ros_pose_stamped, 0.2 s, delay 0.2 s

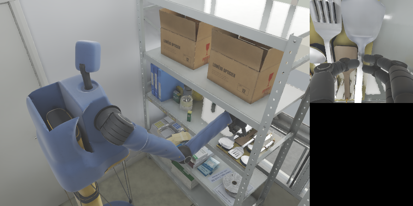R 949 -383 1066, 7 7 -100, 0 100 6, 6, tips 0 -16 159, 15 13 160, -15 13 161. Base. Camera -280 -1053 2371, 46 64 -62, 80 -60 -3
pose: {position: {x: 0.9494, y: -0.3829, z: 1.0659}, orientation: {x: 0.000, y: 0.999, z: 0.033, w: 0.036}}
gripper: {position: 0.0060}
thumb: {thumb_x: 0.0000, thumb_y: -0.0158, thumb_z: 0.1589}
index: {index_x: 0.0152, index_y: 0.0128, index_z: 0.1605}
middle: {middle_x: -0.0152, middle_y: 0.0126, middle_z: 0.1608}
base: {forward: 0.0000, left: 0.0000, turn_left: 0.000}

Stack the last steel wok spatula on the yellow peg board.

pose: {position: {x: 0.9490, y: -0.3825, z: 1.0550}, orientation: {x: 0.004, y: 0.999, z: 0.044, w: 0.025}}
gripper: {position: 0.0000}
thumb: {thumb_x: 0.0000, thumb_y: -0.0070, thumb_z: 0.1538}
index: {index_x: 0.0152, index_y: 0.0049, index_z: 0.1562}
middle: {middle_x: -0.0152, middle_y: 0.0037, middle_z: 0.1559}
base: {forward: 0.0000, left: 0.0001, turn_left: 0.001}
